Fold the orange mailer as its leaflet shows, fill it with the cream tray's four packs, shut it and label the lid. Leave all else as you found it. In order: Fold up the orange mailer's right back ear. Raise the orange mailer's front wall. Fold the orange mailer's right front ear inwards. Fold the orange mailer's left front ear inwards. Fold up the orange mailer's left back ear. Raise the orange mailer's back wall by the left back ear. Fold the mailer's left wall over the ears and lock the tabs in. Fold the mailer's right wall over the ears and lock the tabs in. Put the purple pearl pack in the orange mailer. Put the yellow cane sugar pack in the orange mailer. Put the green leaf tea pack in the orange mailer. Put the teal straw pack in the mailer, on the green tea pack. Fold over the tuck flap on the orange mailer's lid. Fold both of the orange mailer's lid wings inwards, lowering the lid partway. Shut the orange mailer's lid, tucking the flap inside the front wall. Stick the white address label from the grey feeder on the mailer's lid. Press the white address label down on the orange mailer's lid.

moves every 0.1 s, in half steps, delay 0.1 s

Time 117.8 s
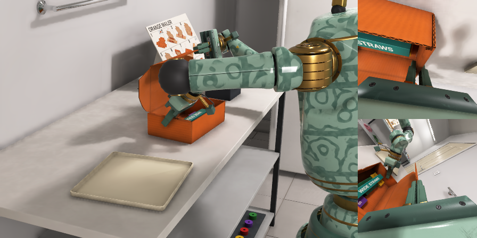C520 R513598685447499415484402511003e599621694 L487644634449581529450500413009e497582551

R494534499550502576500e480506470
R490532502545502572500e478502475
R487528505542502568500e476494479
R484522506541502566500
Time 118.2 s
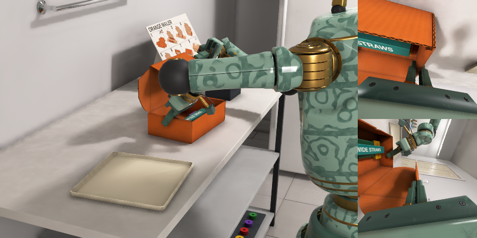C520 R513606685447500415538410477002e595623687 L487644634449581529450500414009e497582551

R482516505537502560500
R484512506532502551500
R486510507527504542500
R487506505524502536500
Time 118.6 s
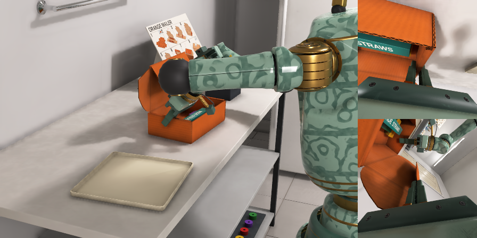C520 R509610687448500415570444457002e590620685 L487644634449581530449500414009e497582551

R489504504518502529500
R494502504511502520500
hold
R501496498503500503500
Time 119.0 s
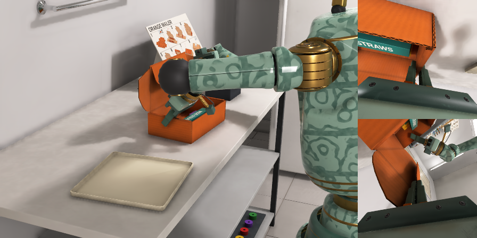C520 R507612688447500415580466450002e588617685 L487644634449581530449500414009e497582551

R501496498
hold
R503496497495500491500
R512492492480500470500
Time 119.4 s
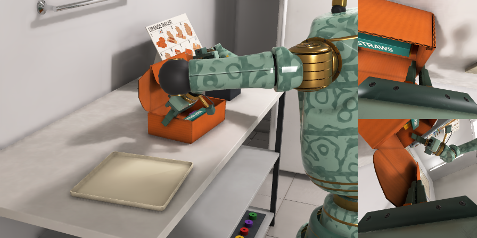C520 R507612688447500415580467450002e588617685 L487644634449581530450500414009e497582551

R521484487465498446500
R526476485455498428500
R525470487450498419500
R520464489447498416500
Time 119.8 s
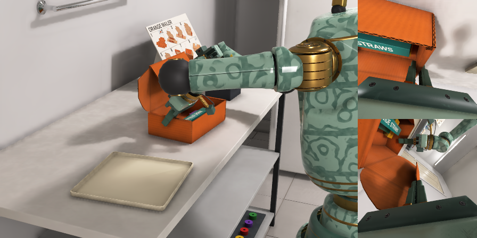C520 R510609686447501415560430461002e593622686 L487644634450581530449500414009e497582550

R515462491448496419500
R509466493456496431500e515494522
R505474498468498449522e507494514
R503484499480500470500
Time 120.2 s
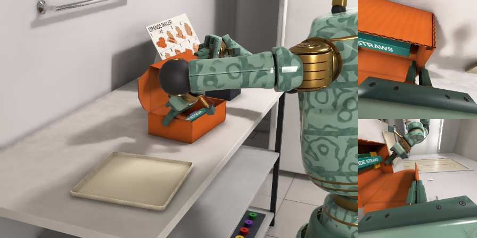C520 R513601684447501415508400495002e599622692 L487644634450581530449500414009e497582550

R507490509489498484525 L502498501500502500523
R524492534496496489500 L502498501502500501500
R533492549509490495500 L506482496
R530494537532478512500 L518448488500502500500
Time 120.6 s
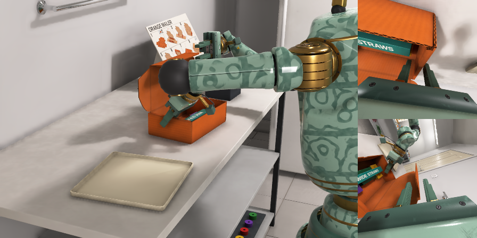C520 R516599687448501415490401505030e601620696 L487644635450581530449500414032e497582551

R521496518549468528503 L517420481498512499500
R515500511556464533500 L501416478494538499500
R514502513556464533500 L483426479492562499503
R514502513556466531500 L471438481490574498500
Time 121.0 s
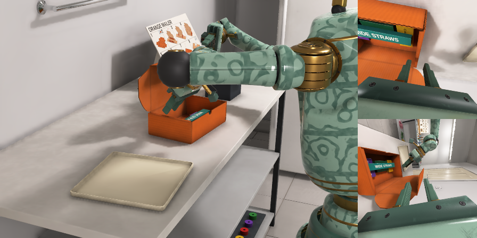C520 R521599694465522409508404474033e596605703 L489630631454582535438499421032e497574543

R513502514558466532500e487438516 L467444481490576498500
R512502518557466534500e497440518 L466446479490578498500
R511502520556466533504e504450517 L466448479490578498503
R511500520556466533500e508460517 L466448477489578500500
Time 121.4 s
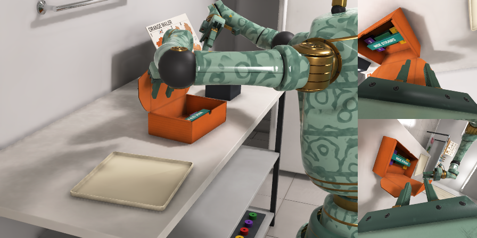C520 R523599698480553418540428444033e593591707 L483617627480586548406496467035e498570529

R505504524556466531500e509468515 L469450476489578500500
R492508529556466533500e501472507 L468450478490578498500
R477516534556466533503e490482498 L461458490490572498500
R459522539554466532500 L445474522494556499500
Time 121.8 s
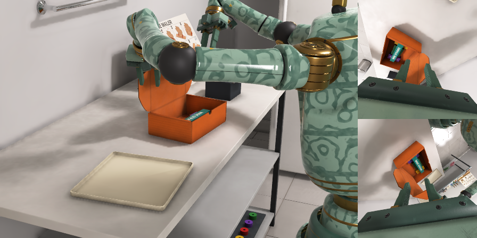C520 R524600703483579441569467436037e595584710 L475606622509589544403498524038e498568532

R455526539547470527500 L443492541496538500503
R472516525526484516500 L468502530497518501500
R493504506508496506500
hold
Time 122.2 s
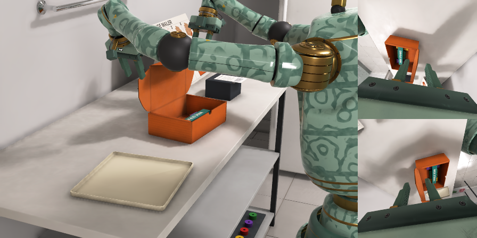C520 R516605711478591464585499447040e589584705 L465603628523590536415500553041e497566552

hold
hold
hold
hold
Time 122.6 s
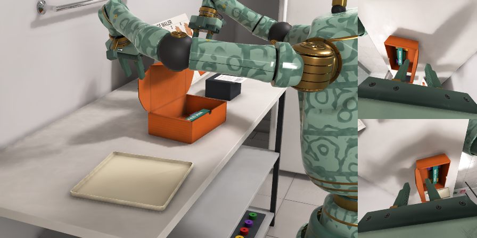C520 R516605711478591465585500447040e589584705 L465603628522591536415499552041e497566552

hold
hold
R495520491500500500495 L507520509500500500494
R490542483500500500490 L512542518500500500489
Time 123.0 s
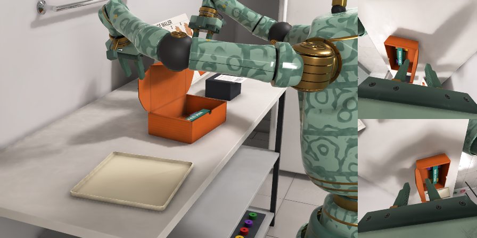C520 R516605711478591465585500447040e590584705 L465604628521591537415499552041e497566552

R487554479 L513552521
R488548482500500500470 L512546518500500500470
R494528489 L509528510
hold
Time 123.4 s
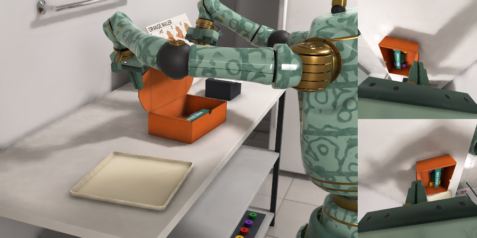C520 R514615707478591464585500447002e589591703 L467613632522591536415499552003e497571553

R498506495 L503508503
hold
hold
R498506495500502500500 L503508503499498497500
R503506493500514500500 L509508500499486497500
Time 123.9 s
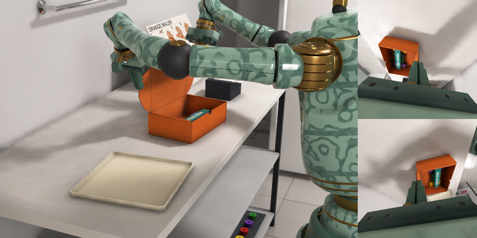C520 R514615707478591465585500447002e589591703 L467613632521591536415499552002e497572553

R509506489498528499500 L516508498501472498500
R514506482498542499500e538544514 L524508495500458500500
R517506477498554499500 L530508496499446497500
R517506470498564499500 L537508496499436497500e503480447
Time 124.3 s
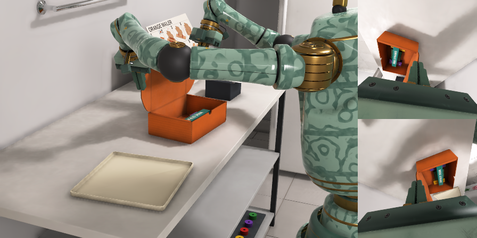C520 R516615705471591470573501431002e594597706 L470614630513591540406498534002e497571545

R518506464496570498500 L541508500499430497500
R515506461497574497500 L541506505499428497500
R509506460497574497500e514506504 L539506510500428496500
R503506462496570498500e496498498 L537506516500430496500
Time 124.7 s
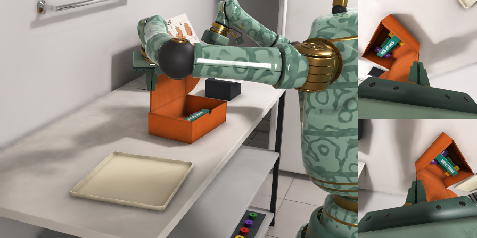C520 R520615698459590489529501404002e603603709 L477614630491590542401498483002e497566537

R499506462496568498500e486488496 L536506518499432497500
R495508465498566499500e477484492 L531508520501434498500
R495510467497562501500 L529508519503440499500
R493510471498554504500 L525510517504446502500
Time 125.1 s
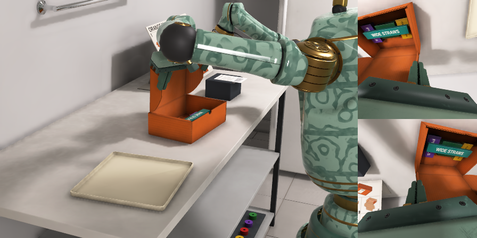C520 R520615691458590511477501403002e601601709 L484614633471590533423499436003e498558543

R494512473499548506500 L523512517505452504500
R499516478502538510500 L521514511508464508500
R505518483505526513500 L520518504510476511500
R511524485508514517500 L521522496513486514500
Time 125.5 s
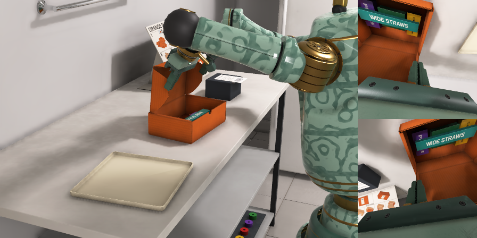C520 R520616685458586528445500417002e597598707 L489615636456586525450500413002e500552553

R516528489511506520500 L519526491514494519500
R519532491512502523500 L518530488513498521500
R518534493514500523500 L517532490515500522500
R517534492513500521500 L517534490515500522500
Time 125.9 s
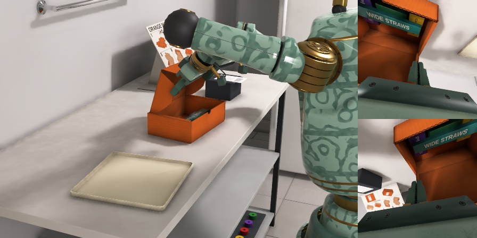C520 R523621682446575538440497420002e602605707 L494619634442575531455502411003e500554555

R514534493513502521500 L515534491515500522500
R513534495511502520500 L514534493515500520500e493552512
R511534496512500518500 L511534494515502520500e491570505
R509532500513500516500 L509532495514504519500e494580498
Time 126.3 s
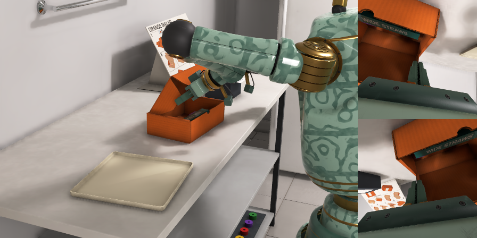C520 R526627680433559545441495419002e609613707 L497626633429559539455504411003e499562558

R508530501513498514500 L507530494510504517500e496576489
R506524501511498509500 L504524495508504512500e498558488
R504518500507498503500 L503518497504504506500e499538487
R502510501504500500500 L503510497502504501500
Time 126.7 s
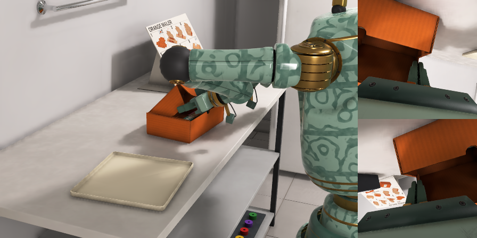C520 R528632679425545548444495417002e615616708 L498631631422545544452504412003e498577558

L501506498501502498500
hold
hold
L505504498502502496510
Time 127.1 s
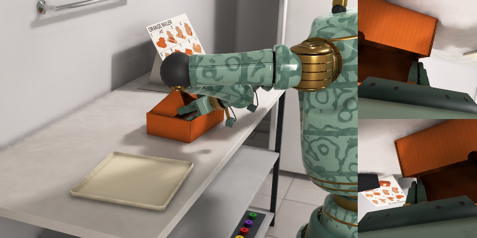C520 R528633679424543549445496417002e616616708 L498632631422543545451503413003e498580557

L511504494e500516489
L523500486e502536481
L532498481e506550481
L535496480500500500500e508552482
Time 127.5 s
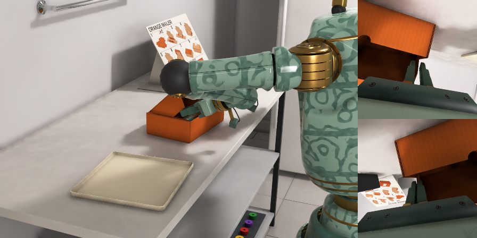C520 R528633679424543549445496417002e616616708 L502633629423544546451504413013e498584555

L528496480e511550481
L512496472e508538466
L493494462e505520448
L472488449e500496424
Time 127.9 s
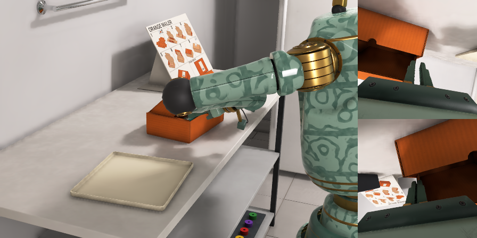C520 R528633679424543549445496417002e616616708 L506632624423544546451504413013e499594549

L460482441496502498512e496460409
L463464464480518487500
L476444494464534473524
L485434509456542466500
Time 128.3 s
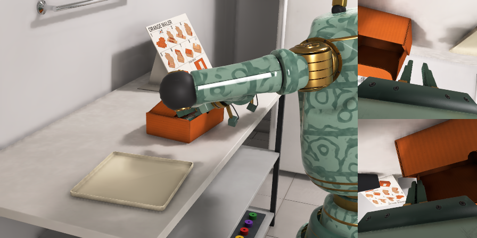C520 R528633679424543549444496417002e616616708 L499626615430554547443499418036e498584532

L487432510455544463514
L486430507455544463500
L488428508456546466511
L493432512456548466500
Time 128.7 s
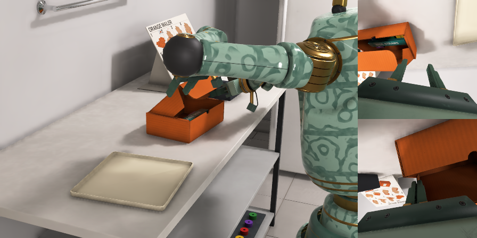C520 R528633679424543549444496417002e616616708 L496611616463583541419493441062e500562523

L499442517457550468504
L511462535462556477500
L523486552470562485500
L531504564474566491500
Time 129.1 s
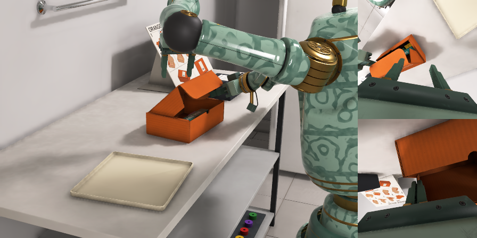C520 R528633679424543549444496417002e616616708 L496600622494597522402499479066e500551536

L534512572476568494503
L535514574478568495500
L533516569480564496500
L525532552486550498500
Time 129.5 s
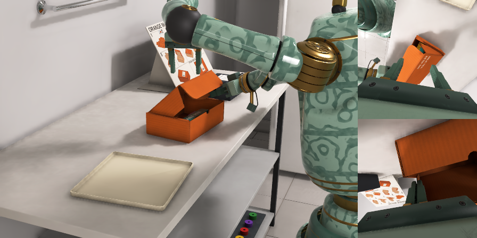C520 R528633679424543549444496417002e616616708 L504602638506600504405505530069e501552561

L517548536490534498503
L508554517496518500500
L502548505
L501530498
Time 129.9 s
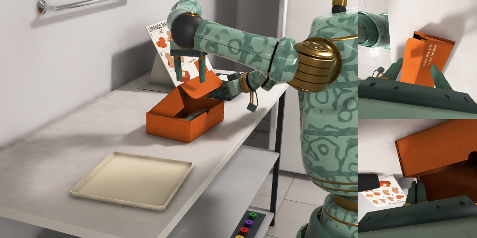C520 R528633679424543549445496417002e616616708 L507613644507600495414509550072e504558575

L501510498
hold
L500498500
R500502500499500497510 L500500500500500500497
R503502499 L500506500501500503500
